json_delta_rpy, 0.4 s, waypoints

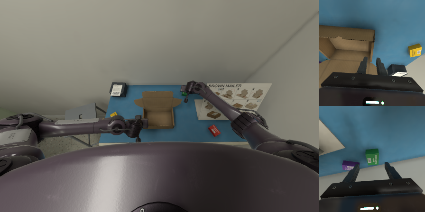R 648 -238 80, 51 -12 -85, 24 97 0, 76. L 377 113 135, 53 -1 -85, 2 100 0, 26. Base. Camera 120 -2 797, 48 -1 -88, -2 -100 0

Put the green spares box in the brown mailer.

{"right": {"position": {"x": 37.2, "y": -5.3, "z": -60.7}}, "left": {"position": {"x": 0.7, "y": 0.2, "z": -0.5}}, "base": {"forward": 0.1, "left": 0.0, "turn_left": 0.0}}
